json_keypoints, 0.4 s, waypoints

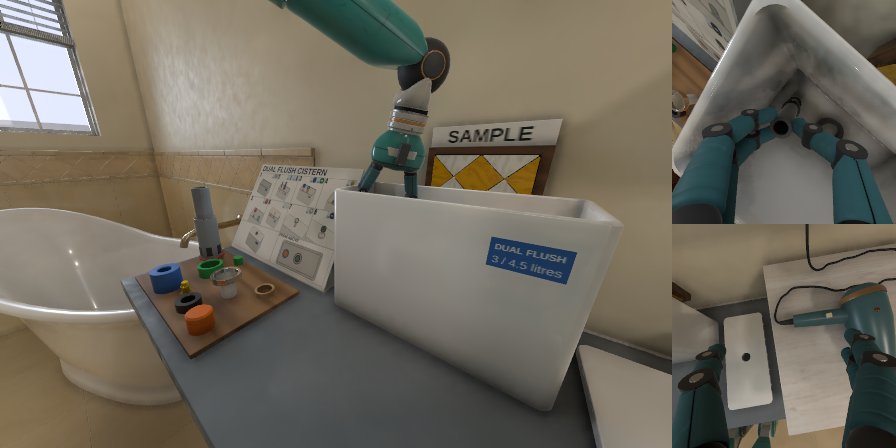R 457 -246 1115, 58 -1 -81, -2 -100 0, 126, tips 0 -75 146, 12 74 147, -12 74 147. L 529 308 971, -2 24 -97, 67 -72 -19, 14, tips 0 16 144, 12 -15 145, -12 -15 146. Base. Head 46 17. Camera 173 67 1079, 67 68 -30, 72 -70 0
{"right": {"points": [387.4, -245.3, 1212.4, 458.6, -173.4, 1114.9, 455.9, -319.5, 1114.8], "thumb": [0.0, -75.0, 145.6], "index": [11.5, 73.7, 146.7], "middle": [-11.5, 73.6, 146.7]}, "left": {"points": [531.3, 279.5, 1087.8, 541.0, 295.8, 968.0, 517.9, 320.3, 974.4], "thumb": [0.0, 16.2, 144.3], "index": [11.5, -15.3, 145.5], "middle": [-11.5, -14.9, 145.6]}, "base": [0.0, 0.0, 0.000], "head": [0.798, 0.300]}

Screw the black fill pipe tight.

{"right": {"points": [387.2, -245.3, 1212.5, 458.4, -173.4, 1115.0, 455.7, -319.5, 1114.8], "thumb": [0.0, -74.9, 145.6], "index": [11.5, 73.6, 146.8]}, "left": {"points": [529.8, 278.9, 1088.7, 527.8, 297.7, 969.8, 527.9, 317.1, 974.5], "thumb": [0.0, -0.2, 137.3], "index": [11.5, -4.4, 141.5], "middle": [-11.5, -1.9, 140.7]}, "head": [0.795, 0.300]}
